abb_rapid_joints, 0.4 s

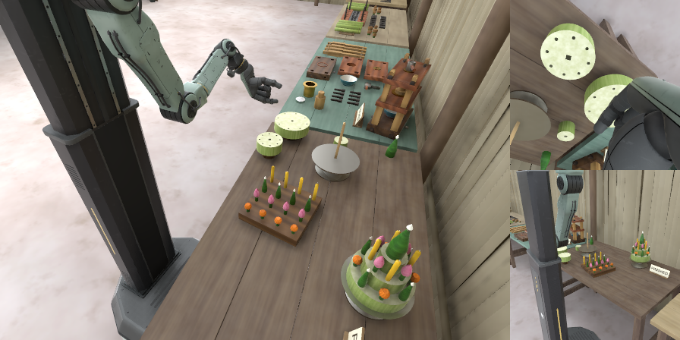R joints -96 20 88 -42 -87 -94, 220 579 281, 96 25 -15, -22 25 -94, 43, tips 20 14 149, 20 99 150, 8 53 90, -13 48 80. Torso joints 784. Base. Camera 667 -457 847, -34 67 -66, 88 48 2
MoveAbsJ [-96.4,20.1,87.8,-42.0,-86.8,-94.3], vmax, fine, tool0;
g_MoveTo 42.9;
Set_thumb [19.7,13.5,148.9];
Set_index [19.9,98.5,149.7];
Set_middle [7.7,52.6,89.6];
Set_ring [-13.2,48.0,79.8];
Set_torso [783.6];
Set_base [0.0,0.0,0.0];

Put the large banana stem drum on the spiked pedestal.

MoveAbsJ [-100.6,22.1,76.3,-44.2,-77.0,-110.1], vmax, fine, tool0;
g_MoveTo 42.8;
Set_thumb [19.7,13.6,148.9];
Set_index [19.9,98.6,149.6];
Set_middle [7.7,52.6,89.7];
Set_ring [-13.2,47.9,79.8];
